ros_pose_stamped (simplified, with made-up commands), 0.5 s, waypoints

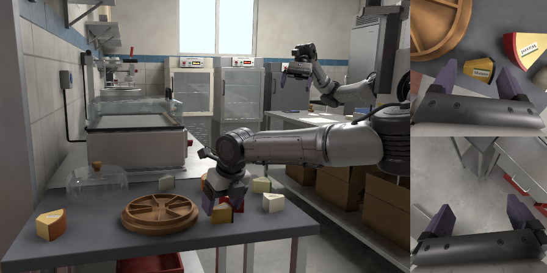R 375 -273 1206, 20 54 -82, 98 -17 12, 94. L 534 403 929, 24 -24 -94, -71 -71 0, 72. Base. Camera 376 1124 1249, 27 -94 -20, -96 -27 1
right_pose: {position: {x: 0.3749, y: -0.2728, z: 1.2062}, orientation: {x: -0.719, y: -0.627, z: -0.263, w: 0.145}}
right_gripper: {position: 0.0940}
left_pose: {position: {x: 0.5344, y: 0.4030, z: 0.9288}, orientation: {x: 0.910, y: -0.377, z: 0.161, w: 0.067}}
left_gripper: {position: 0.0723}
base: {forward: 0.0000, left: 0.0000, turn_left: 0.000}

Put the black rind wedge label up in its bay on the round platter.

right_pose: {position: {x: 0.3750, y: -0.2727, z: 1.2063}, orientation: {x: -0.719, y: -0.627, z: -0.263, w: 0.145}}
left_pose: {position: {x: 0.5345, y: 0.4028, z: 0.9153}, orientation: {x: 0.910, y: -0.377, z: 0.161, w: 0.066}}
left_gripper: {position: 0.0513}
